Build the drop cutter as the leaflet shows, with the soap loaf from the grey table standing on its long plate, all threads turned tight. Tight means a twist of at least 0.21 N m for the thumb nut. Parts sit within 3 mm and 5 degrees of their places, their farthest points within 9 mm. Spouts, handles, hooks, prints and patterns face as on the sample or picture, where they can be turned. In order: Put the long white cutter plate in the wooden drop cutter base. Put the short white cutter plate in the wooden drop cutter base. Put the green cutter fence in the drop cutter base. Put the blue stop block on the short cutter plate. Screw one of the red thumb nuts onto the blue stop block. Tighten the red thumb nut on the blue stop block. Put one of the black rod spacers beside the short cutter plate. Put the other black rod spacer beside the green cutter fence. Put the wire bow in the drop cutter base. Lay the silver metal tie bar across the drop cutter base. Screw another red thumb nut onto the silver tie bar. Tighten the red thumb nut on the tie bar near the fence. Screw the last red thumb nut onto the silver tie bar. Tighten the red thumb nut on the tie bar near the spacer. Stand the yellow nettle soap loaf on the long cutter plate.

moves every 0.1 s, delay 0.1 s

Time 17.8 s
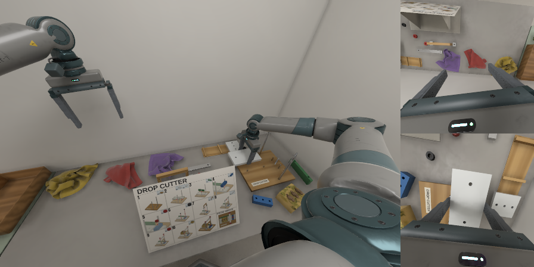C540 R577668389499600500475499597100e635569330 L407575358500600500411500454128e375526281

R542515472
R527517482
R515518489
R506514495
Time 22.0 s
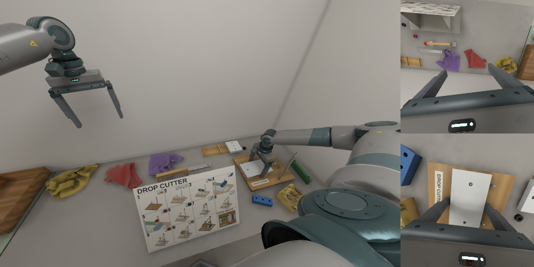C540 R591682380500600500473500596112e638569326 L407575359500600500411500454128e375526281

R495475507
R490476517
R481481533
R474485547500501500514e472517531
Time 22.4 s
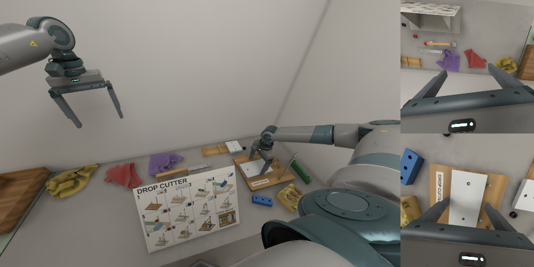C540 R590676382500600500473500596112e639567326 L407575359500600500411500454128e375526281

R468488559e461520541
R466489563
R464488565
R464487564
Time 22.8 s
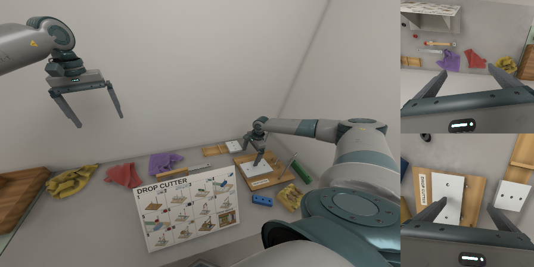C540 R581673398499600499474501597126e629572335 L407575359500600500411500454128e375526281

R464486563501501500500
R466485561
R471485552501502499500
R477487541501503499500
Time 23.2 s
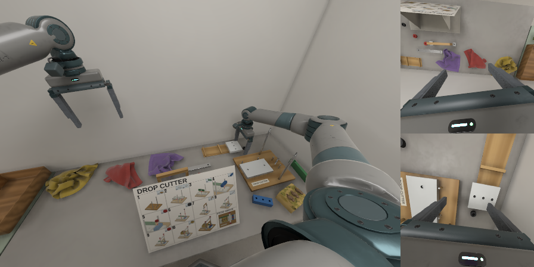C540 R571669418499600499475501597126e613577348 L407575358500600500411500454128e375526281

R486490525
R493494512
hold
hold
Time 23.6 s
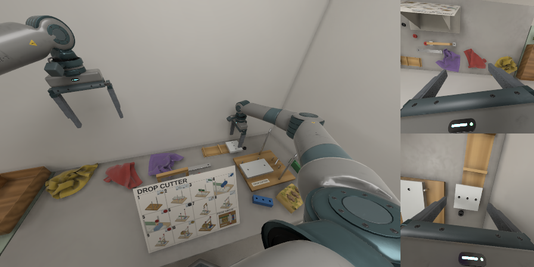C540 R565666429500600499477501597126e603579354 L408575358500600500411500454128e376526281

hold
hold
R499512498e492504503
R499524498
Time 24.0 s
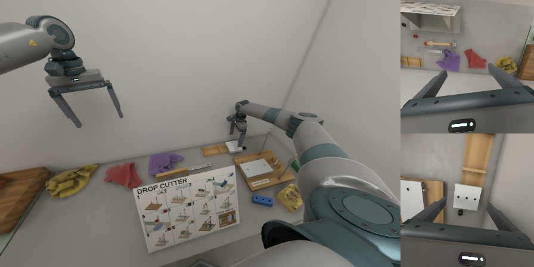C540 R565666429500600500477500597126e602579354 L407575358500600500411500454128e376526281

R500535498
R500538498
R500536498
R500531498
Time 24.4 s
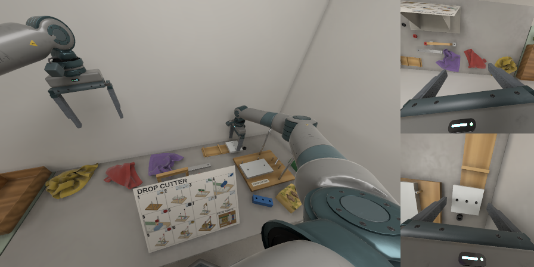C540 R565678429500600499477500597126e598584355 L408575358500600500411500454128e376526281

R500521498
hold
hold
hold
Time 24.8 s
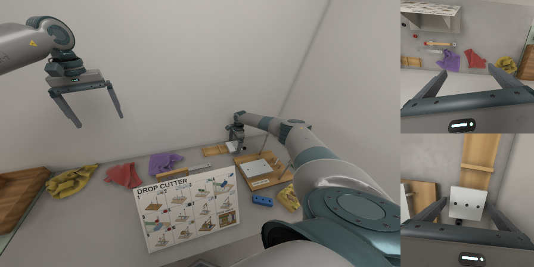C540 R565684429500600500477500597126e597587355 L408575358500600500411500454128e376526281

hold
R499498499501500500460
hold
hold
R500498498500500500500
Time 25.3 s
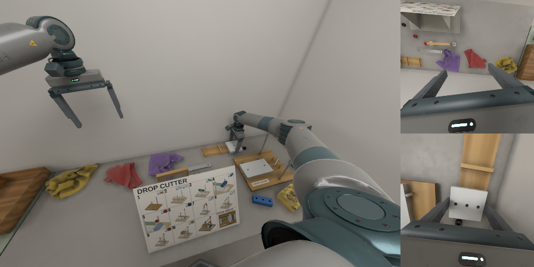C540 R565684429500600500477500597099e597587355 L408575358500600500411500454128e376526281

hold
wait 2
R499489499
R500480497
R503472489
